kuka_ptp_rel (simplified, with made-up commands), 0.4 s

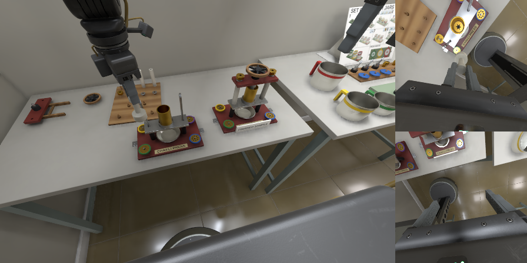R joints -1 147 20 108 -80 58 124, 357 -428 409, 0 0 -100, 0 -100 0, 110. L joints 134 7 -113 97 -67 42 -69, 484 65 276, -1 0 -100, -93 -37 0, 22. Torso joints 667. Base. Camera 123 -19 537, 61 -15 -78, -24 -97 0

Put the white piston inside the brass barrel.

R: PTP_REL {A1 0.21, A2 -0.03, A3 -0.02, A4 0.13, A5 -0.07, A6 0.03, A7 -0.01}
L: PTP_REL {A1 -3.05, A2 -12.05, A3 -6.21, A4 -18.97, A5 0.99, A6 5.32, A7 -8.61}
L: GRIP(13.8)
